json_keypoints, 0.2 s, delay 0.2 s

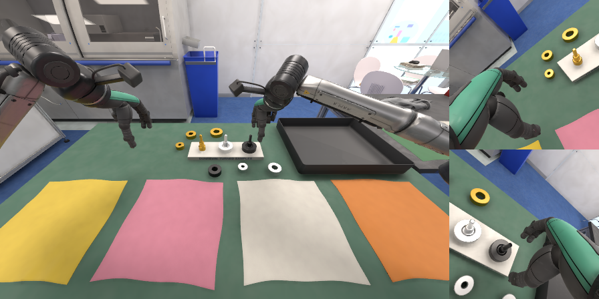R 610 -112 114, 0 0 -100, 100 -1 0, 67, tips 15 6 124, 23 87 126, 6 88 126, -10 40 65, -22 39 60. L 532 235 159, -1 0 -100, -100 0 1, 74, tips 15 -3 125, 24 -92 125, 6 -91 125, -10 -40 66, -22 -39 60. Base. Head 0 28. Camera 190 1 396, 75 0 -66, 0 -100 0
{"right": {"points": [610.1, -111.9, 234.3, 566.9, -111.9, 114.3, 653.5, -112.6, 114.3], "thumb": [15.2, 6.0, 124.5], "index": [23.5, 87.5, 125.7], "middle": [6.4, 87.6, 125.6], "ring": [-9.9, 40.1, 65.3], "little": [-21.5, 39.4, 59.5]}, "left": {"points": [533.3, 234.8, 279.1, 485.3, 234.7, 159.5, 579.1, 234.8, 158.7], "thumb": [15.1, -2.6, 124.6], "index": [23.8, -91.6, 125.4], "middle": [6.0, -91.2, 125.3], "ring": [-9.7, -40.0, 65.7], "little": [-21.7, -38.9, 59.7]}, "base": [0.0, 0.0, 0.000], "head": [-0.001, 0.490]}

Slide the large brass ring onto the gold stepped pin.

{"right": {"points": [564.5, -148.0, 234.2, 520.8, -148.1, 114.3, 607.4, -148.7, 114.0], "thumb": [15.3, 5.4, 124.4], "index": [23.5, 87.6, 125.7], "middle": [6.4, 87.8, 125.6], "ring": [-9.9, 40.1, 66.1], "little": [-21.6, 39.2, 58.9]}, "left": {"points": [587.1, 182.0, 282.9, 540.1, 181.9, 162.9, 634.1, 181.9, 162.9], "thumb": [15.2, -2.2, 124.8], "index": [23.7, -91.8, 125.4], "middle": [6.8, -91.3, 125.3], "ring": [-9.8, -40.1, 65.6], "little": [-21.5, -38.9, 59.7]}, "base": [0.0, 0.2, 0.000]}
